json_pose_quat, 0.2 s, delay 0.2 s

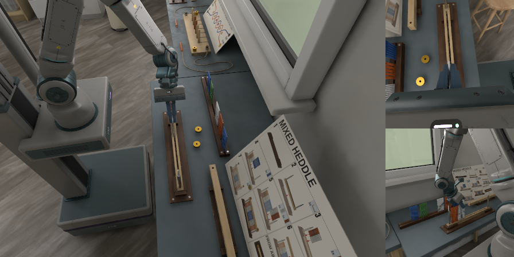R 427 -106 114, -3 -58 -81, -100 4 0, 3. Camera 409 -678 790, 10 60 -79, 98 -18 -1
{"arm": {"position": [0.427, -0.106, 0.114], "rotation": [0.223, 0.658, -0.687, 0.212], "gripper": 0.003}}

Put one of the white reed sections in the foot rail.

{"arm": {"rotation": [0.223, 0.659, -0.687, 0.211], "gripper": 0.022}}
